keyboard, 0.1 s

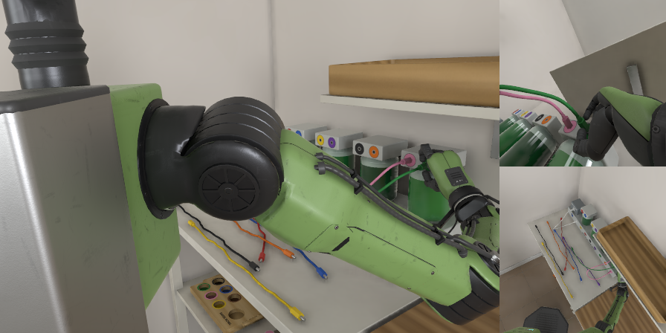R 396 274 858, 1 18 98, -18 -97 17, 10, tips 17 30 106, 18 64 108, 6 45 70, -10 40 64. Base. Camera 508, -2 28 96, 100 6 0

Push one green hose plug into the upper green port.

> a7 s3 k3 l1 x1
